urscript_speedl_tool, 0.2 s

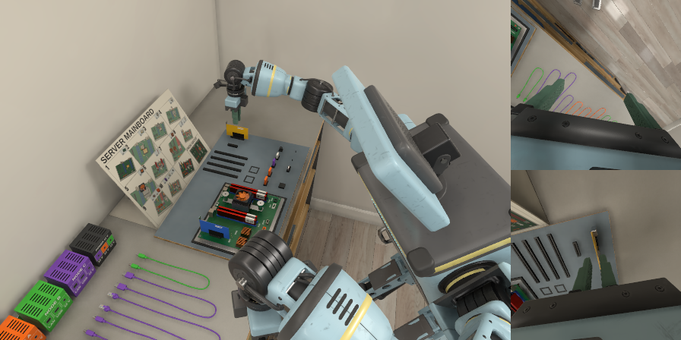R -72 837 1170, 0 100 -1, 32 0 95, 16. L 10 648 269, 0 100 0, 18 0 -98, 110. Base. Camera 947, 0 69 72, 100 0 0

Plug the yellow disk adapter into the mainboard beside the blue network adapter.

speedl(in_tool([0.000, 0.008, 0.058, 0.00, 0.00, 0.00]), a=5) # right
rq_move(218) # right
speedl(in_tool([0.000, 0.000, 0.000, 0.00, 0.00, 0.00]), a=5) # left
rq_move(0) # left
set_base([0.000, 0.000, 0.00])
